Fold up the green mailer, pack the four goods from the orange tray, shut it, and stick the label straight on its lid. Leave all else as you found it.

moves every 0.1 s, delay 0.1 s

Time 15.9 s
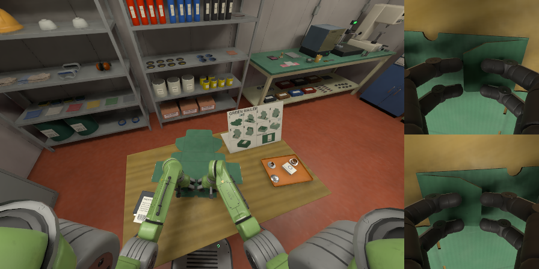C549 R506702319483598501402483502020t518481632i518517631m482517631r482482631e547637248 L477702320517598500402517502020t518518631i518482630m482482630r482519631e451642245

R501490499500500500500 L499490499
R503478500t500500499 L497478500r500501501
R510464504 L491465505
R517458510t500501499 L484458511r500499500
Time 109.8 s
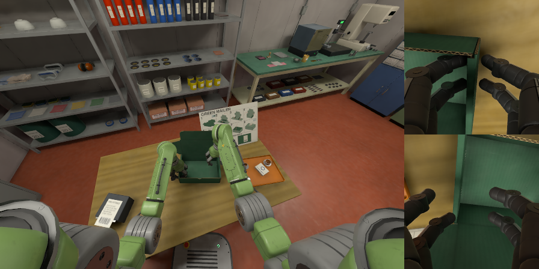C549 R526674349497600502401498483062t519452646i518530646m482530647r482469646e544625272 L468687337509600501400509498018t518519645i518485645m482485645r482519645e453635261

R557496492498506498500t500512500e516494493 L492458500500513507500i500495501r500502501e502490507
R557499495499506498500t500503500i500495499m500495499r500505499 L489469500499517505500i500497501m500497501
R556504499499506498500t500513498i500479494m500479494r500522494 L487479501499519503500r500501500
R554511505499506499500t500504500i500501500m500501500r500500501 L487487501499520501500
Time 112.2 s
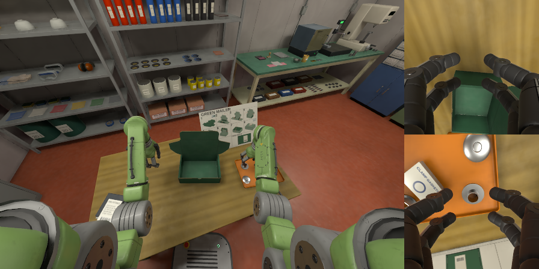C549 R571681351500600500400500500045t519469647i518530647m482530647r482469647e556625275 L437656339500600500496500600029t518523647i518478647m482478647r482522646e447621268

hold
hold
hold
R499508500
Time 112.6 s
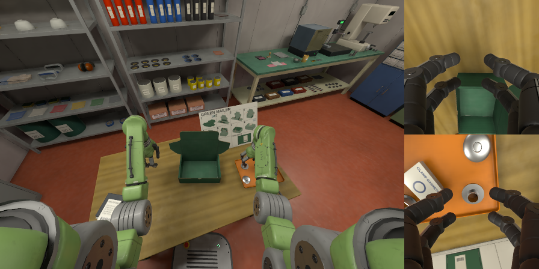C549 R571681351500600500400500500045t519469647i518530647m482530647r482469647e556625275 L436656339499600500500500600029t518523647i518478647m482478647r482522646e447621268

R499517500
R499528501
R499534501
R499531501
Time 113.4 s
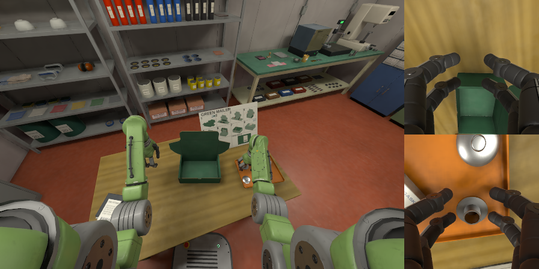C549 R571699351500600500400500500045t519469647i518530647m482531647r482469647e556631276 L436656339499600500499500600029t518523647i518478647m482478647r482522646e447621268

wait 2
Rt500503500i500497500m500497500r500503500
Rt500505500i500495500m500495500r500506500
Rt500505500i500495500m500495500
Rt500505500i500495500m500494500r500506500
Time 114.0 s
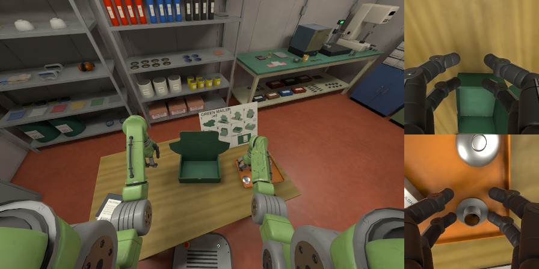C549 R571700351500600500400500500039t519473646i518527647m482527647r482473647e556631275 L436656339499600500499500600029t518523647i518478647m482478647r482522646e447621268

Rt500505500i500495500m500495500r500506500
Rt500505500i500495500m500495500r500506500
Rt500505500i500495500m500494500r500506500
Rt500505500i500495500m500495500r500506500
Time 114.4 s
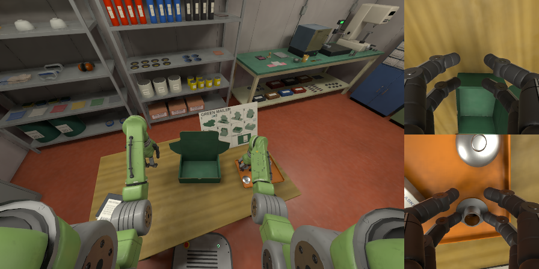C549 R571700351500600500400500500027t519479646i518522647m482522647r482480647e556631275 L436656339499600500499500600029t518523647i518478647m482478647r482522646e447621268

Rt500505500i500495500m500494500r500506500
Rt500505500i500495500m500499499r500501499
Rt500505500i500495500m500500499r500500499
Rt500505500i500495500
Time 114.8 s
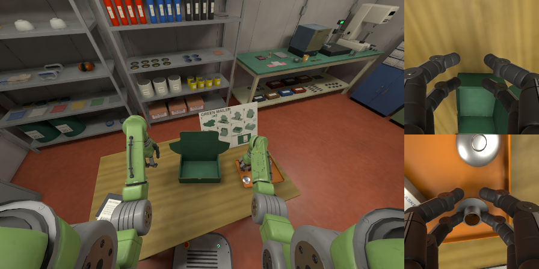C549 R571700351500600500400500500015t519485646i518516647m482520647r482481647e556631276 L436656339499600500499500600029t518523647i518478647m482478647r482522646e447621268

Rt500505500i500495500
Rt500505500i500495500
Rt500505500i500495500
Rt500505500i500495500
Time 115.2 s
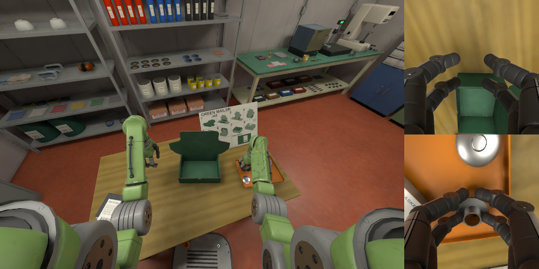C549 R571700351500600500400500500003t519491646i518510647m482520647r482481647e556631275 L436656339499600500499500600029t518523647i518478647m482478647r482522646e447621268

Rt500504500i500495500
Rt500501499i500496498m500496499r500505499
Rt500504497i500491495m500490497r500510496
Rt500502498i500496497m500495498r500506498
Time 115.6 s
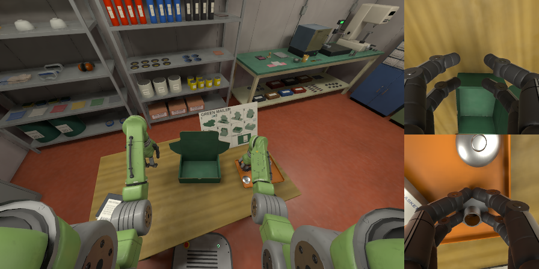C549 R571700351500600500400500500000t519494647i518507647m482520647r482482647e556631275 L436656339499600500499500600029t518523647i518478647m482478647r482522646e447621268

Rt500502499
hold
Rm500495499
hold
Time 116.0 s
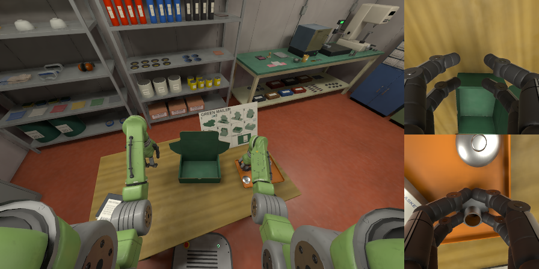C549 R571700351500600500400500500000t519494646i518507646m482520646r482482646e556631275 L436656339499600500499500600029t518523647i518478647m482478647r482522646e447621268

hold
hold
hold
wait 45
R500495499
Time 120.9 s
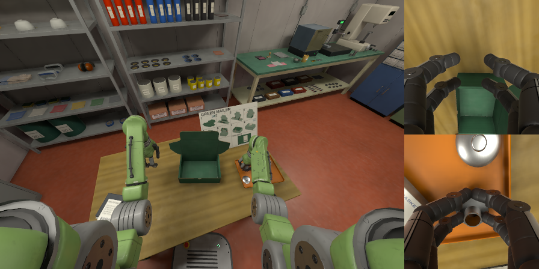C549 R571700351500600500400500500000t519494646i518507646m482520647r482482646e556631275 L436656339499600500499500600029t518523647i518478647m482478647r482522646e447621268

R500487499
R500473499
R498460499
R488454495
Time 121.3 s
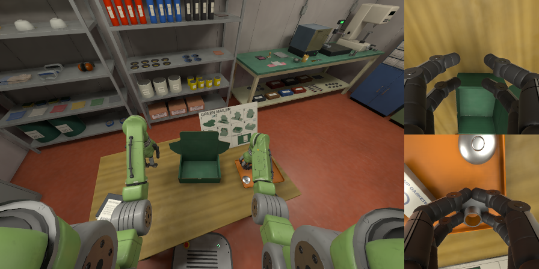C549 R570690351500600500400500500000t519494646i518507646m482520647r482483646e556628275 L436656339499600500499500600029t518523647i518478647m482478647r482522646e447621268

R476455491
R463464487
R454474486
R447484489
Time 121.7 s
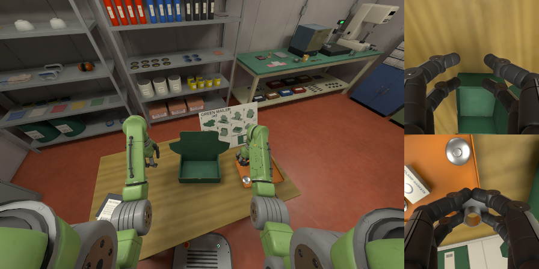C549 R557675347501600501400501500000t519494646i518507646m482520647r482482646e551625271 L436656339499600500499500600029t518523647i518478647m482478647r482522646e447621268

R444490494
R444494499e485497504
R444497502500500501500e484496508
R444499503
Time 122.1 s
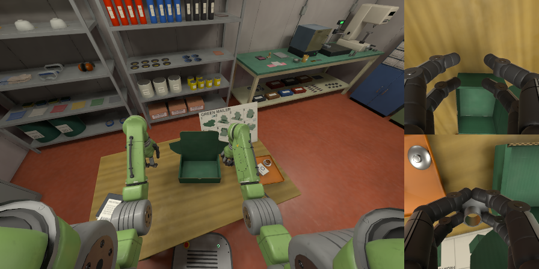C549 R534672346501600500400501500000t519494646i518507646m482520647r482482646e545624271 L436656339499600500499500600029t518523647i518478647m482478647r482522646e447621268

R444499504
R444499504
R445500504
R447505503
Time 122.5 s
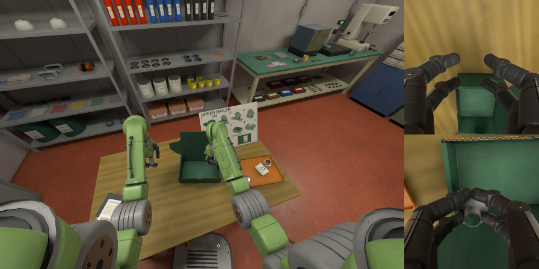C549 R511672348501600500400501500000t519494646i518507646m482520647r482482646e536623277 L436656339499600500499500600029t518523647i518478647m482478647r482522646e447621268

R452512503
R468526502
R484538501
R496545499
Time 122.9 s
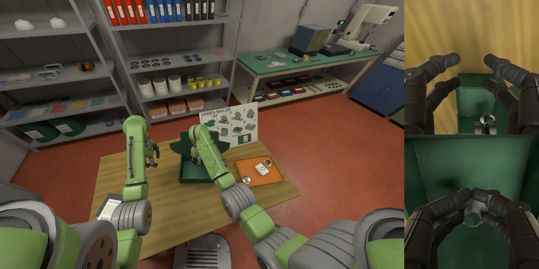C549 R496682350501600500400501500000t519494646i518507646m482520647r482483646e530626281 L437656339500600500499500600029t518523647i518478647m482478647r482522646e448621268

R501544499
R503535499
R502523499
R502514499
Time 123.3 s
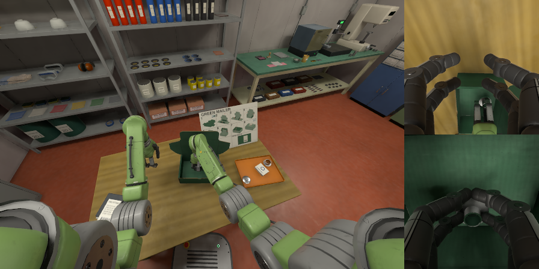C549 R496697350500600500400500500000t519494646i518507646m482520647r482482646e530630280 L436656339499600500499500600029t518523647i518478647m482478647r482522646e447621267

R501509499
R501505499
hold
hold
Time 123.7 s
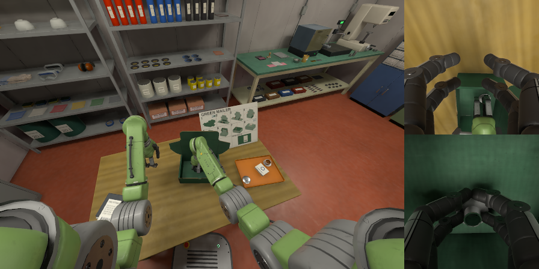C549 R496700349500600500400500500000t519494646i518507646m482520647r482482646e530631280 L437656339500600500499500600029t518523647i518478647m482478647r482522646e447621268

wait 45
Rt500501499i500497499r500504499
Rt500495500i500504500m500499499r500500499
Rt500484501i500516501m500506500r500492500
Rt500478501i500522501m500510500r500488500
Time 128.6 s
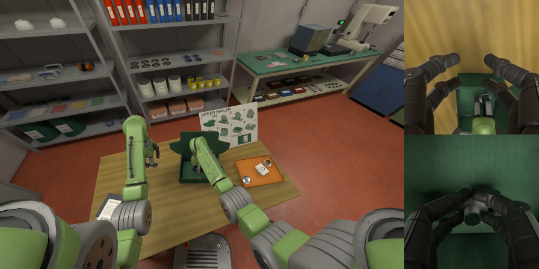C549 R496700349500600500400500500007t519488646i518511646m482521646r482481646e530631280 L437656339500600500499500600029t518523647i518478647m482478647r482522646e447621268

Ri500519500
R501499499i500511500
Rt500497500i500505500
hold
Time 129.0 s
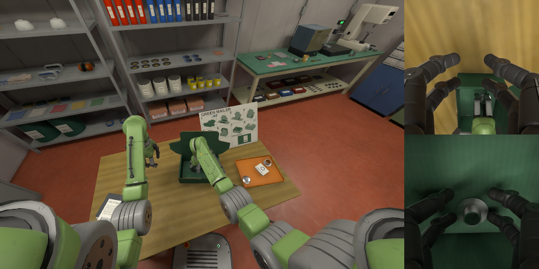C549 R496700350500600500400500500043t519471647i518530647m482530647r482470646e530631280 L437656339500600500499500600029t518523647i518478647m482478647r482522646e447621268

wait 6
R501497499
R501487499
R501474499
R500459499
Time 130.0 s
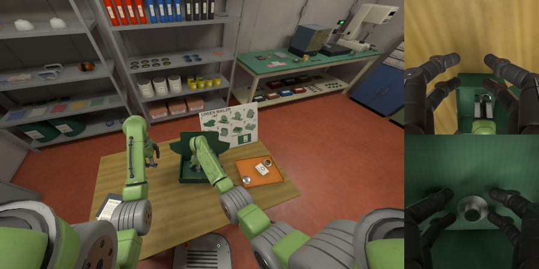C549 R496695349500600501400500500043t519470647i518530647m482530647r482470646e530630280 L437656339500600500499500600029t518523647i518478647m482478647r482522646e447621268

R503449499500501500500
R511448498499504500500
R523456497499507500500
R539473496499512500500
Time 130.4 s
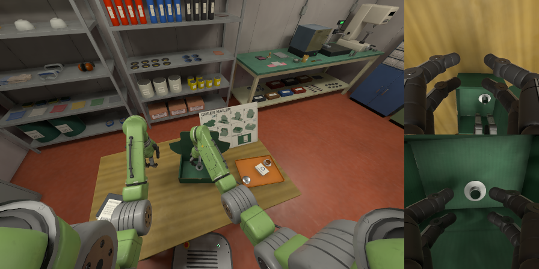C549 R500675349499600501400499505043t519470647i518530647m482530647r482470646e532625279 L437656339500600500499500600029t518523647i518478647m482478647r482522646e448621268

R552489495499516500500
R558498494499518500500
R559500494500519499500 L501499499
R558500494500519499500
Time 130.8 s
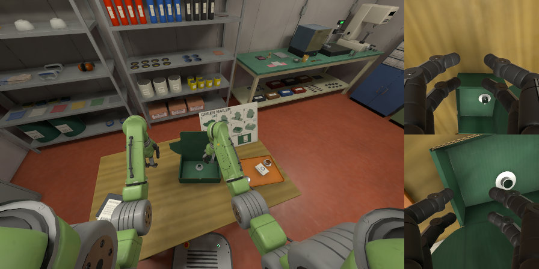C549 R522672347499600501404499529043t519470647i518530647m482530647r482470646e541627274 L436656339500600500499500600029t518523647i518478647m482478647r482522646e447621268

R557500494499519499500
R557501495499519499500
R557501497500518499500
R558503500500518499500
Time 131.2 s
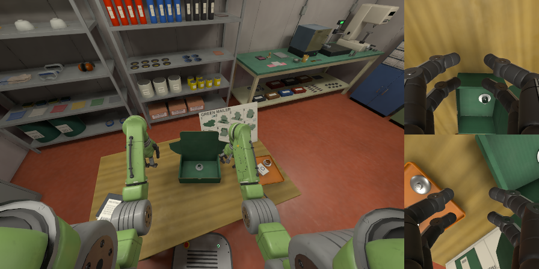C549 R546672346499600501415499553043t519470647i518530647m482530647r482470646e549628271 L436656339500600500499500600029t518523647i518478647m482478647r482522646e447621268

R557504504500519499500
R556505508500519500500
R555506510500518500500
R555507513500518499500
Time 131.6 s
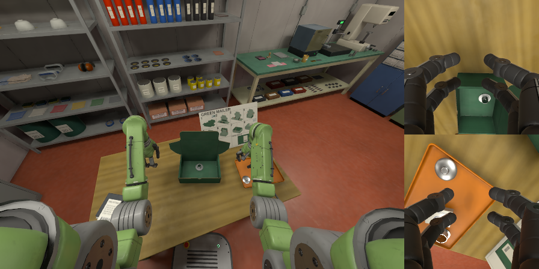C549 R569675349499600500432499574043t519470647i518530647m482530647r482470646e556629275 L436656339500600500499500600029t518523647i518478647m482478647r482522646e447621268

R554507515500518499500
R553507515500518499500
R553507515500518499500
R553508515501518499500
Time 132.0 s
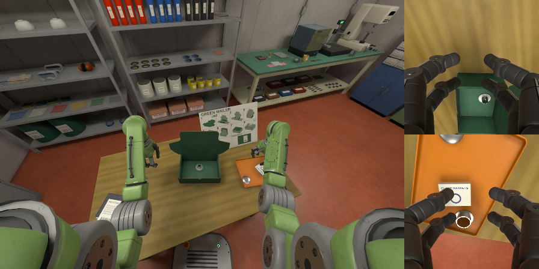C549 R591678355499600499454500589043t519470647i518530647m482530647r482470646e565626284 L436656339499600500499500600029t518523647i518478647m482478647r482522646e447621268

R550507515501517499500
R541506512501514499500
R529503508501510499500
R514501503
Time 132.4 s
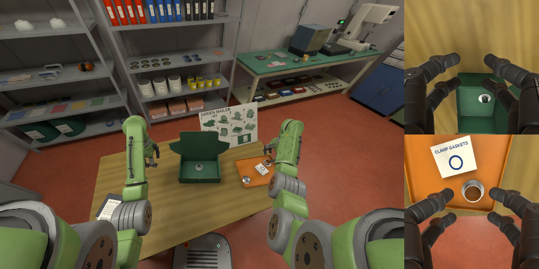C549 R609681360499600500473500596043t519470647i518530647m482530647r482470646e574622291 L436656339499600500499500600029t518523647i518478647m482478647r482522646e447621267

Re503490503
hold
Re500492502
Re500495501
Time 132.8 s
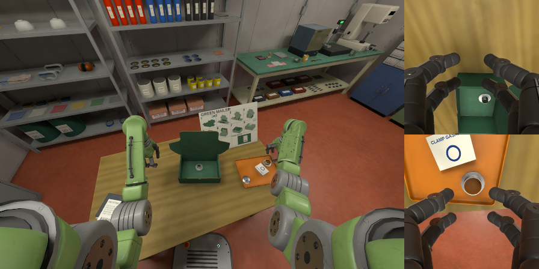C549 R610681361500600500474500596043t519470647i518530647m482530647r482470646e575621292 L436656339499600500499500600029t518523647i518478647m482478647r482522646e447621268

hold
hold
hold
hold
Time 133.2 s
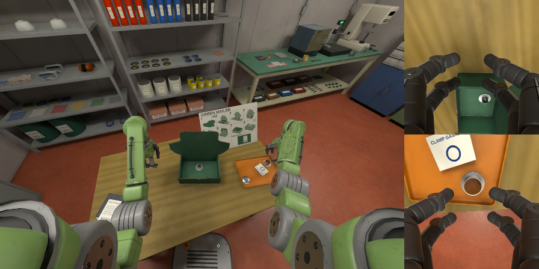C549 R610682361500600500474500596043t519470647i518530647m482530647r482470646e575621291 L436657339499600500499500600029t518523647i518478647m482478647r482522646e447622267

hold
R499498499
hold
R499499499
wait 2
R499504499
R498512499
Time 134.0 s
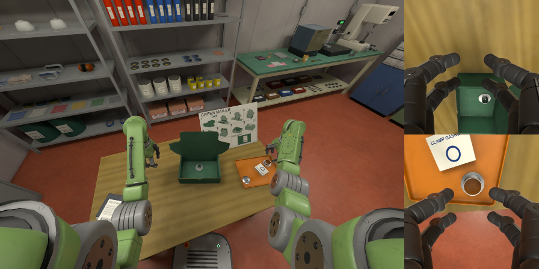C549 R610682361500600500473500596043t519470647i518530647m482530647r482470646e575621291 L436657339499600500499500600029t518523647i518478647m482478647r482522646e447622267

R498523499
R498532499500501500500
R498534499
R498527499
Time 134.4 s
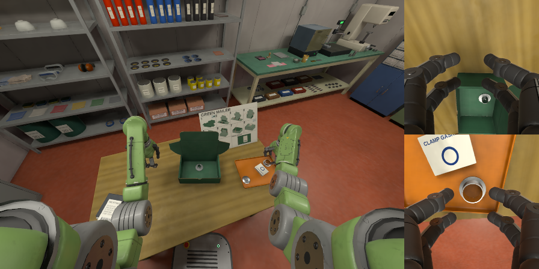C549 R609693361500600500474500597043t519470647i518530647m482530647r482470646e575623292 L436657339499600500499500600029t518523647i518478647m482478647r482522646e447622268

R499518499
R499512499
R499506499
R499502499
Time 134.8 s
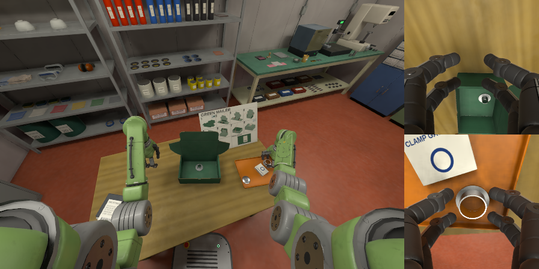C549 R609700361500600500474500597043t519470647i518530647m482530647r482470646e575624293 L436657339499600500499500600029t518523647i518478647m482478647r482522646e447622267

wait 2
Rt500501500i500499500m500499500
Rt500506500i500495500m500495500r500505500
hold
Rt500506500i500495500m500495500
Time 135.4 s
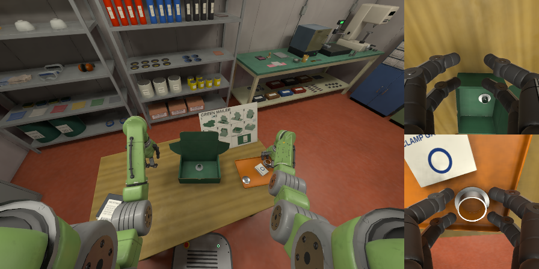C549 R609701361500600500474500597038t519474647i518527647m482527647r482472646e575624293 L436657339499600500499500600029t518523647i518478647m482478647r482522646e447622267

Rt500506500i500495500m500495500r500504500
Rt500506500i500495500m500495500r500504500
Rt500506500i500495500m500495500r500504500
Rt500506500i500495500m500495500r500504500
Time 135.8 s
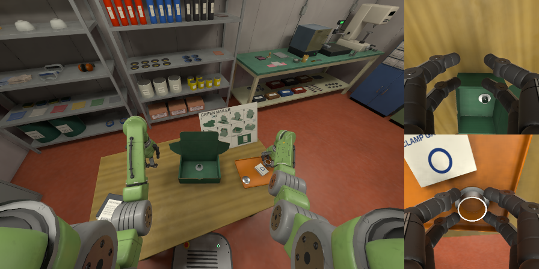C549 R609701361500600500474500597024t519481647i518522647m482522647r482477646e575624293 L436657339499600500499500600029t518523647i518478647m482478647r482522646e447622267

Rt500506500i500495500m500495500r500504500
Rt500501500i500495500m500499500r500504500
Ri500495500r500504500
Ri500500499m500500499r500505500
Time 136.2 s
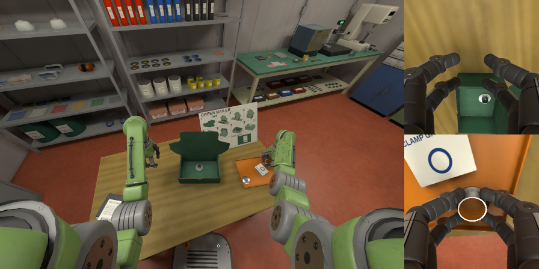C549 R609701361500600500474500597017t519484647i518517647m482520647r482481646e575624293 L436657339499600500499500600029t518523647i518478647m482478647r482522646e447622267

Rt500506498i500496498m500494498r500504499
Rt500510497i500491497m500488497r500509497
Rt500510496i500488496m500486496r500510496
Rt500507498i500491497m500489497r500508497
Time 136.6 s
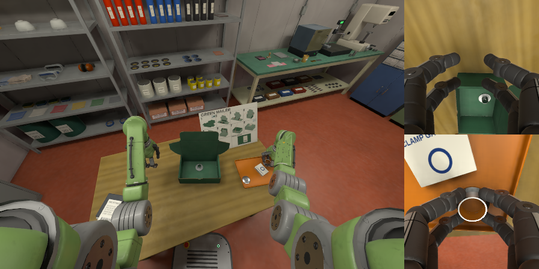C549 R609701361500600500474500597012t519488646i518515646m482519647r482483646e575624293 L436657339499600500499500600029t518523647i518478647m482478647r482522646e447622267

Rt499506498
hold
hold
R500494499
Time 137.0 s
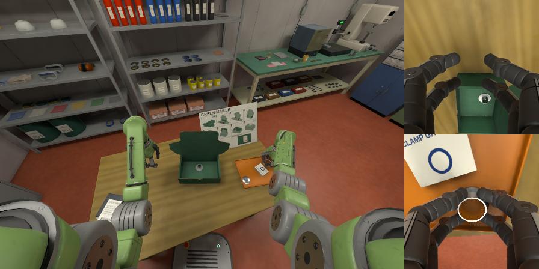C549 R609701361500600500474500597010t519488646i518514646m482518647r482482646e575624293 L436657339499600500499500600029t518523647i518478647m482478647r482522646e447622267

R500487499
R500471499
R497458498499499500500
R484455494499495500500t500507497i500491497m500488496r500509496
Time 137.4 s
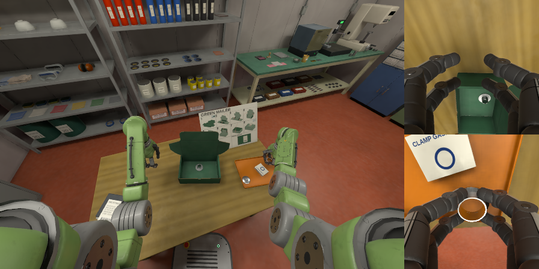C549 R609690361500600500474500597010t519488646i518514646m482518647r482482646e574623291 L436657339499600500499500600029t518523647i518478647m482478647r482522646e447622267

R469461489499490500500i500490496m500487495r500511496
R456474485500485500500t499508496i500489495m500486494r500512495
R448484484500482500500m500486495
R444490482499481500500i500489496
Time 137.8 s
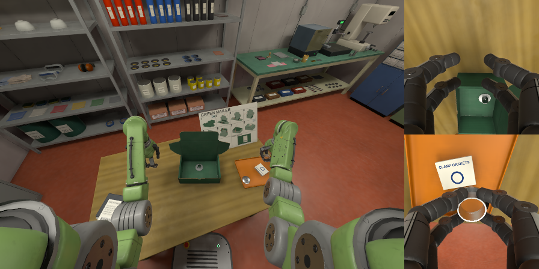C549 R593679356501600501456500590009t519489646i518513645m482518646r482482646e566626284 L436657339499600500499500600029t518523647i518478647m482478647r482522646e447622268

R444491482499481501500
R445491482499481501500
R445492482499481500500
R444492483499481500500
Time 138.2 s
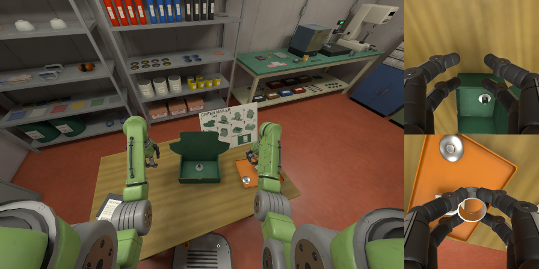C549 R571675349501600501434500575009t519489646i518514645m482518646r482483646e556629275 L436657339499600500499500600029t518523647i518478647m482478647r482522646e447622268

R443493485499481501500
R443495487499481501500
R443496488499481501500
R442498490500481501500
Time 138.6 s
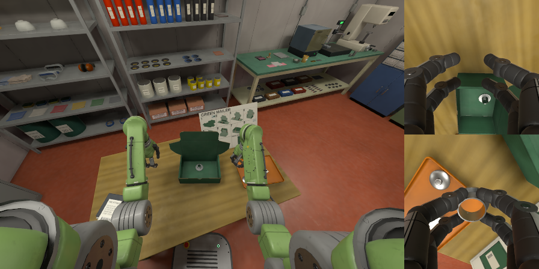C549 R547673344501600500416501555009t519489646i518514645m482518646r482483646e549629269 L436657339499600500499500600029t518523647i518478647m482478647r482522646e447622268

R442499492500481501500
R443499493500481501500
R443499493500481501500
R443499494500482501500
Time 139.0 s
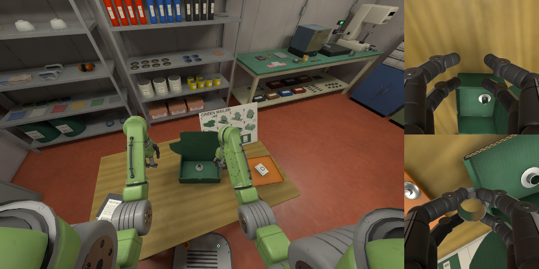C549 R523673341501600500404501530009t519489646i518514645m482518646r482483646e542629269 L436657339499600500499500600029t518523647i518478647m482478647r482522646e447622268

R444500494500482500500
R446504494500482500500
R450510494500483501500
R465525495500488501500
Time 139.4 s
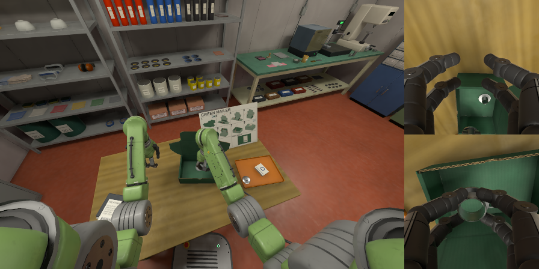C549 R501675339501600500400501504009t519489646i518514645m482518646r482483646e534629272 L436657339499600500499500600029t518523647i518478647m482478647r482522646e447622268

R482538497500494501500
R495546498
R501545499
R502536499
